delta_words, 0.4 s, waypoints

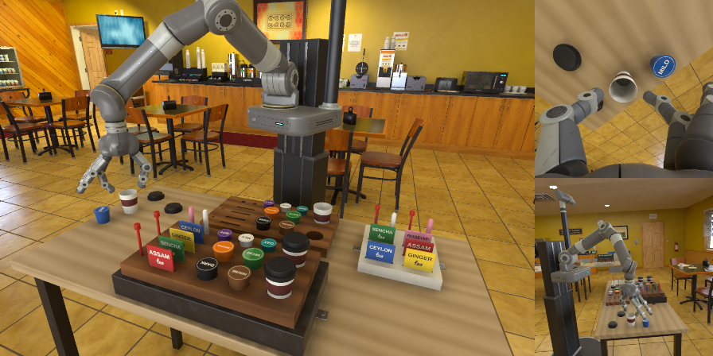R -453 381 928, 1 100 0, -92 1 -39, 68, tips 0 -47 176, 30 124 157, 0 45 178, -30 124 157. Base. Camera 478, 0 36 93, 100 -1 0

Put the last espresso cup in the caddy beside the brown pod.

R right 2 down 23 tipleft 1 close 9t500505500i500500501m500495500r500500500 B500500500
